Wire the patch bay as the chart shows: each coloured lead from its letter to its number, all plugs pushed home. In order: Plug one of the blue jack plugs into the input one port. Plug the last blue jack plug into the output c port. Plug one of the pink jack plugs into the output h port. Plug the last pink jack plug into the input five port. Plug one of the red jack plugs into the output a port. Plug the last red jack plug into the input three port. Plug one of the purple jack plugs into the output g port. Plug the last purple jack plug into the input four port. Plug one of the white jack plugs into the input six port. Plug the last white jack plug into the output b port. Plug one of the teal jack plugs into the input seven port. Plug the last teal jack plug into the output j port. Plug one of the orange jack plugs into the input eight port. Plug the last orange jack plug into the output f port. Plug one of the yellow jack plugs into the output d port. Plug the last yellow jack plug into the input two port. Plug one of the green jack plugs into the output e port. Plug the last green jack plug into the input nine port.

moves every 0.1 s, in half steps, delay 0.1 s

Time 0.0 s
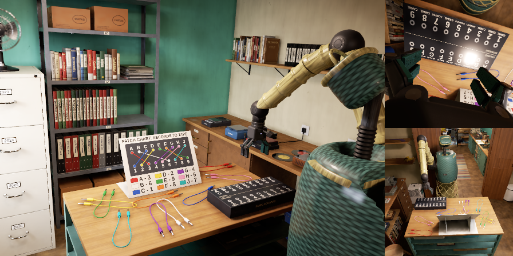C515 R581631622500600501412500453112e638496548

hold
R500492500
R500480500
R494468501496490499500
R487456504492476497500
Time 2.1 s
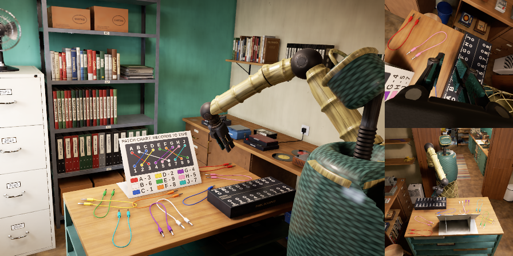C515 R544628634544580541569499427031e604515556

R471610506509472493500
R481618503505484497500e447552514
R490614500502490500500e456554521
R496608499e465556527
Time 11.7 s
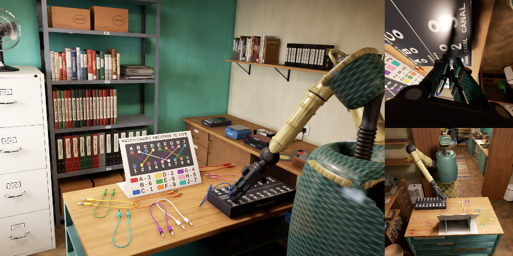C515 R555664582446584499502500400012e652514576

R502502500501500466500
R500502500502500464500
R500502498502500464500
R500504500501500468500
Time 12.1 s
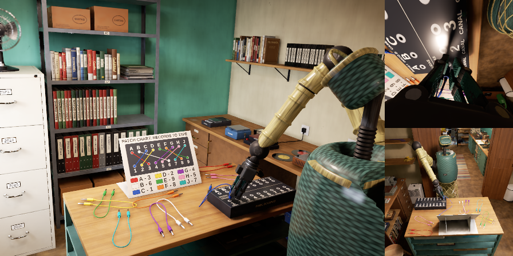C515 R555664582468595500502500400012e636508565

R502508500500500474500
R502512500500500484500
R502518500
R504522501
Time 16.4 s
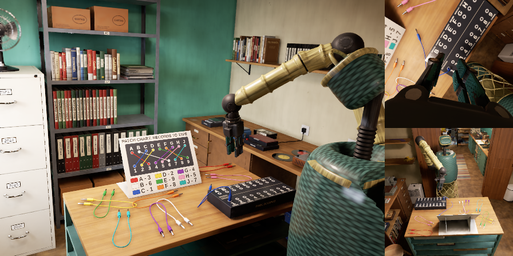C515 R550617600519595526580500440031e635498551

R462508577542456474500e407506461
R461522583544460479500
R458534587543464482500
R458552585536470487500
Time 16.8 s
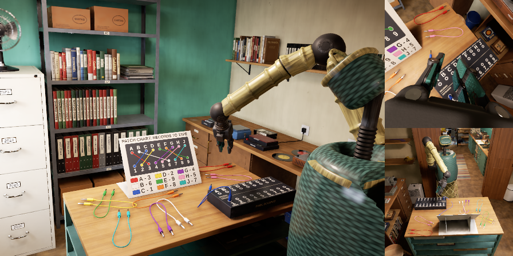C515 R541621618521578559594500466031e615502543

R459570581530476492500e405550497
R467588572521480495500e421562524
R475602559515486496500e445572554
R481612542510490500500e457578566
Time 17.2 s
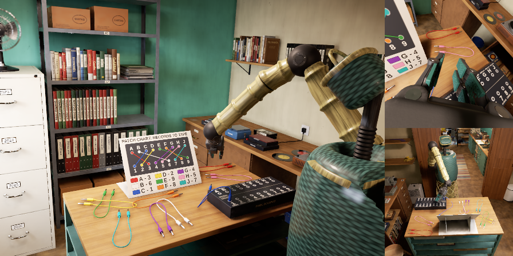C515 R533639634515567573598499480030e598515549

R485618530508494501500e468582572
R489614519e467580558
R494606511502496500500e462570537
R497586504e471558530
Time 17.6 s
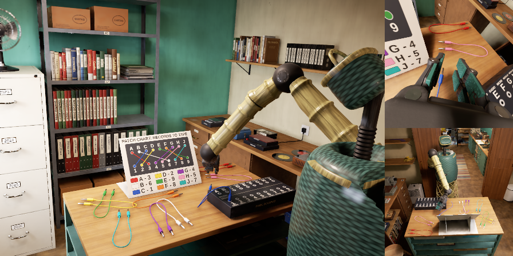C515 R531664639513565575599500483031e590532562

R498568500e497552544
R500548502e508540542
R500530502e501524520
R498512498e497510506
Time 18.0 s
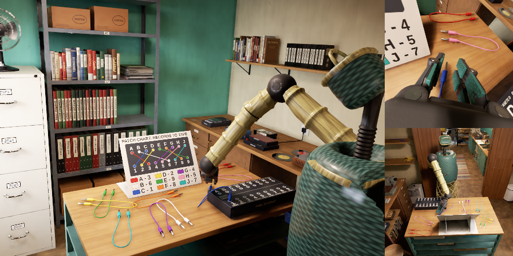C515 R531675640513565575599500483031e590540569

Re500504502
hold
R502502500
hold
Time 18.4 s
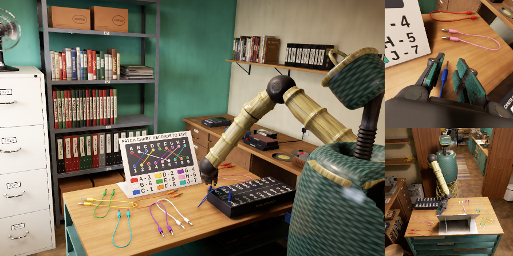C515 R530675639512564575599500484031e590541569

hold
hold
hold
hold
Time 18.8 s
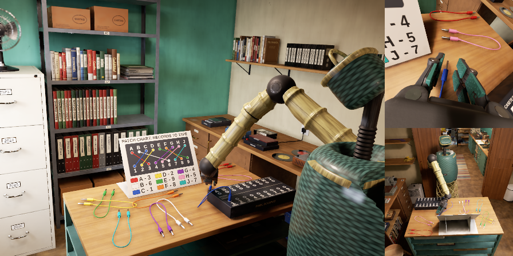C515 R530675639512564575599500484031e590541569

hold
R498502498
R499508496
R498510498
R500510500
R500512500
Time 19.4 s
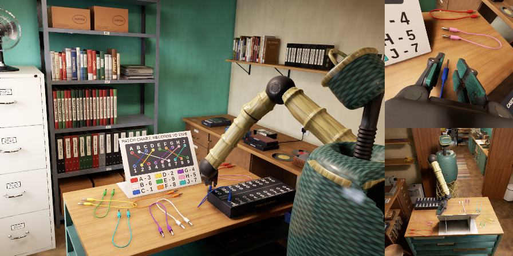C515 R530677639512564575599500483031e589542569

R500512498
R498510498
R498510500
R500510500
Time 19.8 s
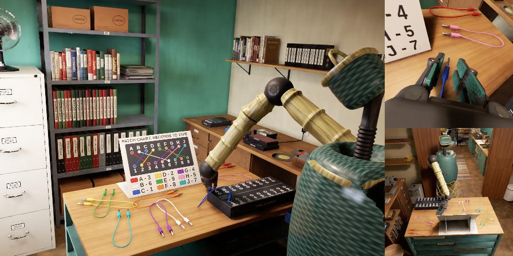C515 R530680638512565575599500483031e588544569

R500510500
R500510500
R500500500
hold
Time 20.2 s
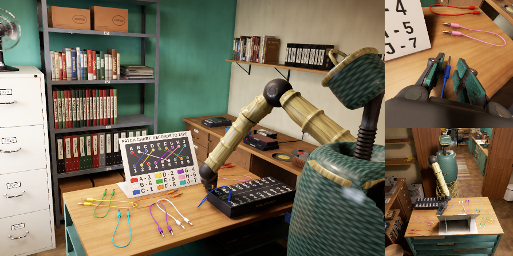C515 R530681639512564576599501483030e587545569

hold
hold
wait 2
R500500500500500500469
hold
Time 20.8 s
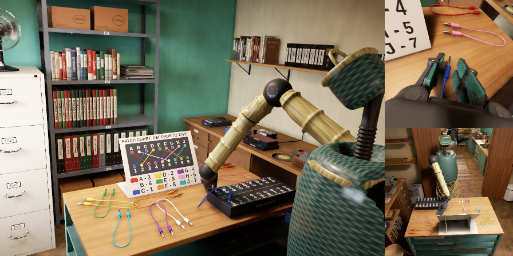C515 R530681639512565575599501484031e587545569

hold
hold
hold
hold
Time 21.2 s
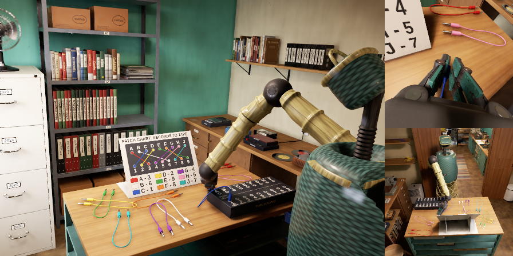C515 R530681639512565575599500484012e587545569

R500490500
R500476500500500498500
R500456498
R500438498e524458488
R501418496498500500500e540446490
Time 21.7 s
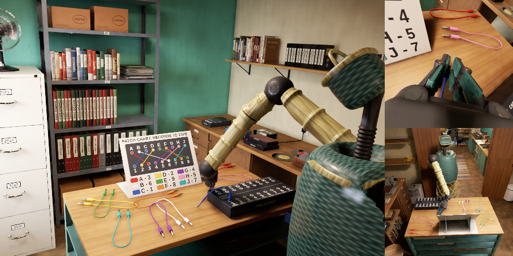C515 R530674639513564576599500484012e590538567

R503400496496500501500e551434486
R505388497492500501500e563428486
R507386495488498502500e577430490
R511390492479494503500e599436503
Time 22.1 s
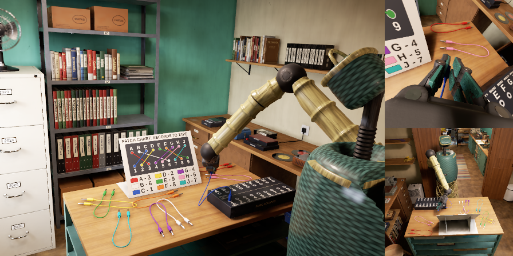C515 R531652638512567573599500484012e604523564

R518398489469492503500e618448521
R523418485459490506500e635474545
R525442482450486506500e637502566
R527468480445484504500e628532577
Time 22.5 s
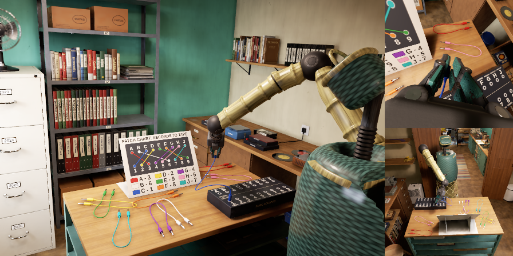C515 R535631635505584555600500491012e631517573

R528486478441484503500e609554582
R528498478439484501500e587570578
R528504478439484499500e566576571
R526510474440484497500e545580564
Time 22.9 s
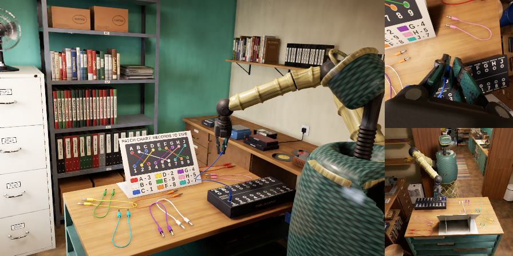C515 R541628630500599515600499504012e650530589

R526512474442484497500
R527514470442484493500
R529512468441484491500
R530514466443484489500
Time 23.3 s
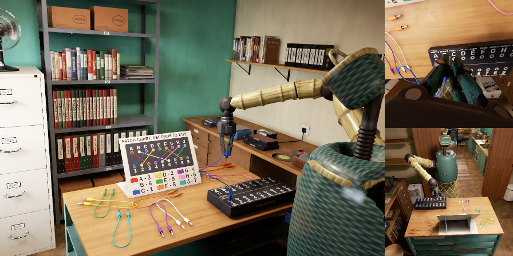C515 R548630624505596473599499516012e654545599

R532516466445486489500
R529532468455488489500
R524548473469492491500
R513554482483496495500
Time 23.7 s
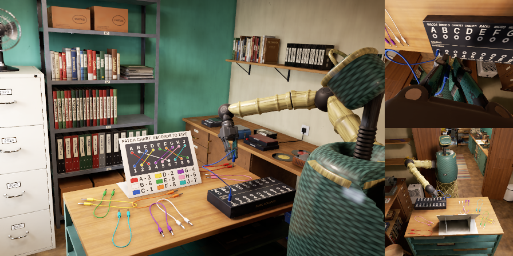C515 R555635617516580442597500526012e652558605

R505548493492498499500
R503536496
R500522498
R500510500
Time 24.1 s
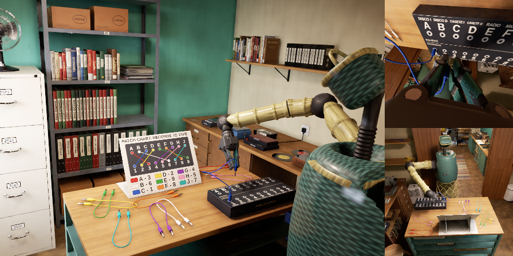C515 R556645616518576438596500528012e651562607

hold
hold
hold
hold
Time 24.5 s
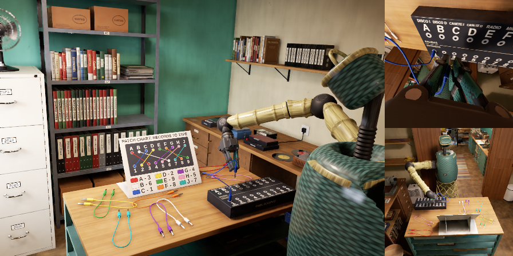C515 R556645616518577438596500528012e651562607

hold
hold
hold
hold
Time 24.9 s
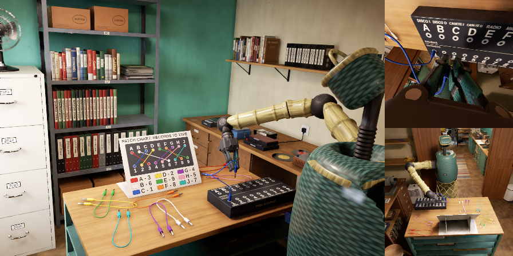C515 R556645616518577438596500528012e651562607

R500508500e501510504
R500518500e501516506
R502536502
R504548503
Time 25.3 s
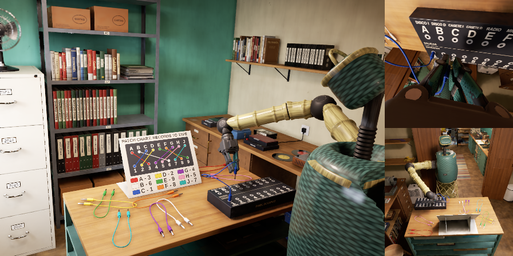C515 R556650616518577438596500528012e651565608

R502550502
R502544502
R502532502
R500518500
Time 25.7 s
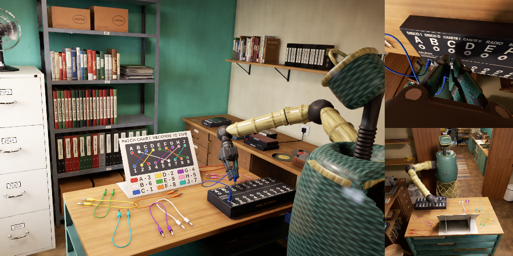C515 R557659617518576438596500528012e650570609

R500508498
hold
hold
hold
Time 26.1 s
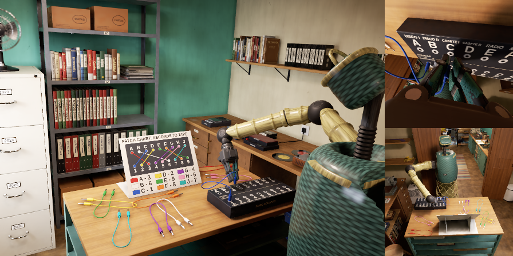C515 R557660617518577438596500528012e650570609

hold
R498502500
R498506500
R500508500
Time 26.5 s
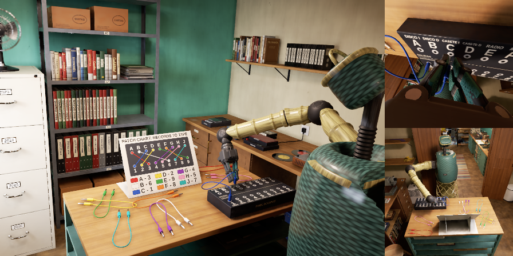C515 R557661617518577438596500528012e649571609

R500508500
R500510500
R500510500
R500508500506500501500
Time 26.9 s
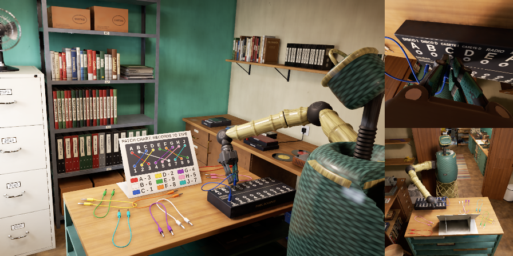C515 R557663617518576438596500528012e649572610

R500506500518500503500
R500504500525500506500
R500502500531500509500
R502504502533500509500
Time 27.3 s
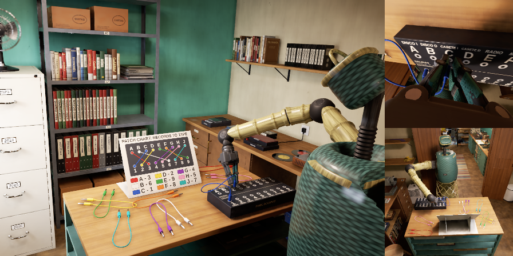C515 R557664616514586451596500527012e652565608

R502504502533500509500e526458486
R502502500533500509500
R502502500533498509500
R502506500529500507500
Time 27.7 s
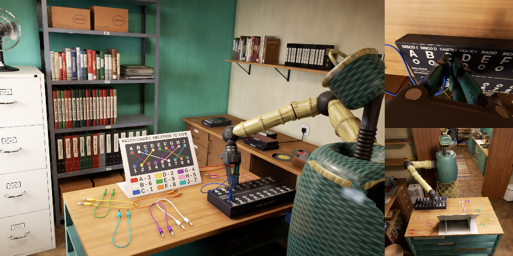C515 R557664616507596473596501528012e657556605

R502510500524500504500
R502516500518500503500
R502522500
R502522502
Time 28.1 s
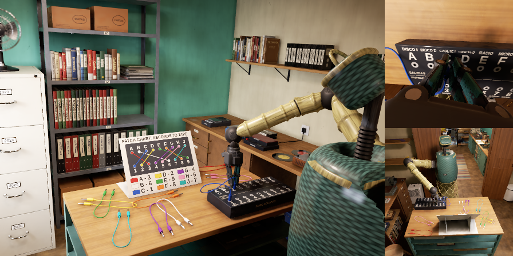C515 R557665616504599484596500527012e658551602

R502520502
R502520500
R502520500
R502522500
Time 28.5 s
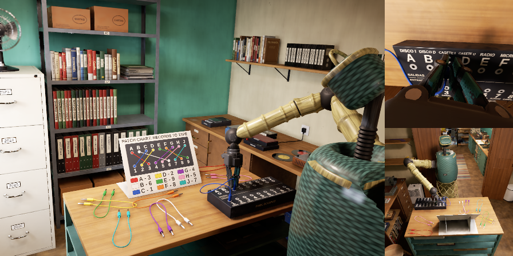C515 R557666616504599484596500527012e657552603

hold
hold
R500502502500500500500
hold
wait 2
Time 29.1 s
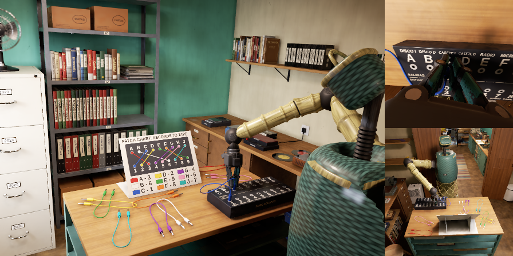C515 R557666616504598483596500527012e658552603

R500500500500500500500
hold
hold
hold
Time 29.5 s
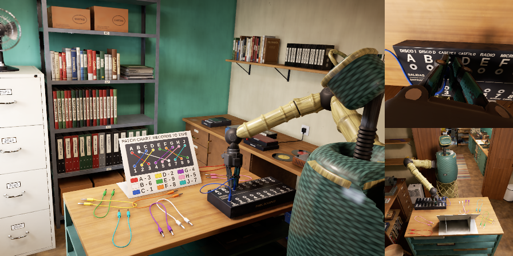C515 R557666616504598483596500527012e658552603

hold
hold
hold
hold
R500500500500500500511
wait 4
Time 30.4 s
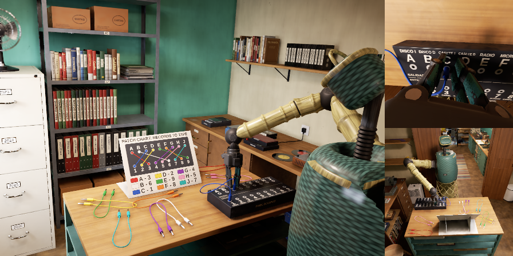C515 R557666617504598483596500527023e658552603

R500500502502500500500
R499496504504500499500
R498470510504504499500
R498440516504508501500
R499418520506524501500
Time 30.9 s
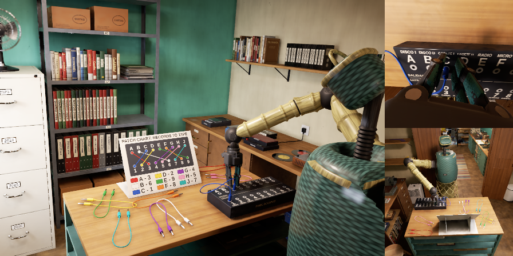C515 R556662618504599486597499525023e659548601

R500410524510540502500e519446471
R501424522512552500500e513442466
R503444521514560498507e500440464
R503460519515564496500e488442462
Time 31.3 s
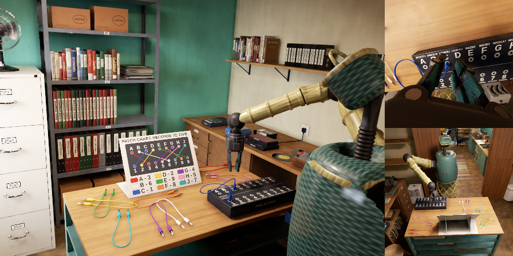C515 R557645623500600492600500492024e661535593

R504470515515564494500e476444460
R502478514515564492500e462448458
R500480514515564492500
R500484514514564490500
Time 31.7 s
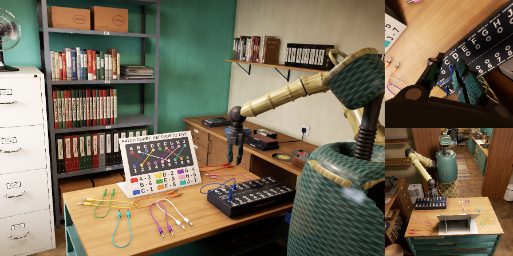C515 R557639627503600503584500446031e654524584

R500488514512564488500
R496490515510564487500
R494490515508564487500e433488473
R494492515506564487500
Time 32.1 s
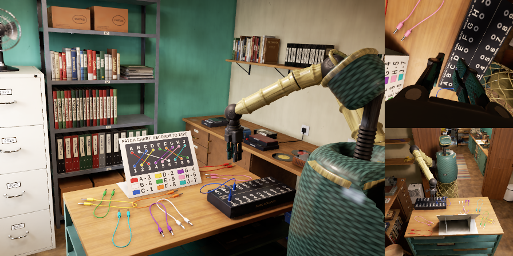C515 R557636630514599507548500412031e639518576

R494494515504564485500
R492494515502564484500
R489496517502562484500
R489496519500564484500
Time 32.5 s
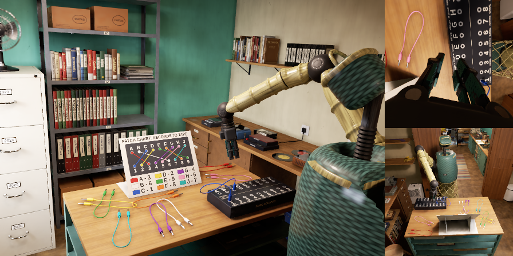C515 R555635634526596500500500400031e624520573

R487496518496564485500
R485498518494562485500e456544520
R487500520494562485500e464550525
R486500522492564489500
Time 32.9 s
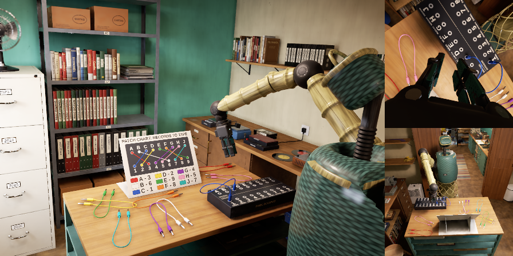C515 R552634638533593482452500412031e614529576

R486498524492564489500
R486498524489564490500
R484500524487564492500
R485500528487564494500
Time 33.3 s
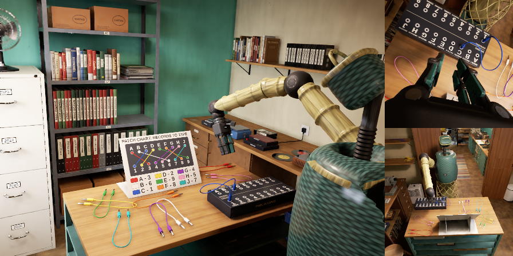C515 R549634643526588460416500446031e610541583

R487502528486564496500
R487500528486564498500
R489500531486564498500
R489502531484564501500
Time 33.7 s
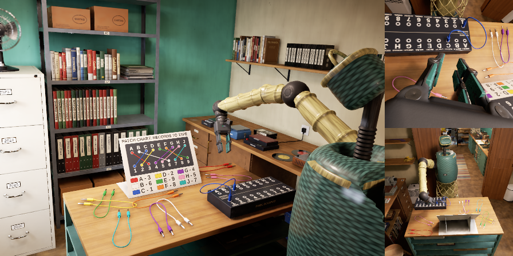C515 R546634649505582444400501492031e613551590

R489504531485564504500
R491506533487564506500
R491504533487566508500
R490506535487566508500
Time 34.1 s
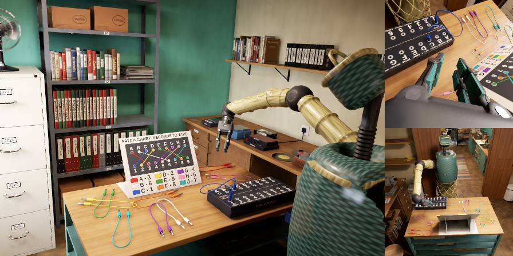C515 R543635656474575440408501540031e622553596

R492512535488566510500
R492518535490566511500
R494520536492566513500
R494532538496566514500
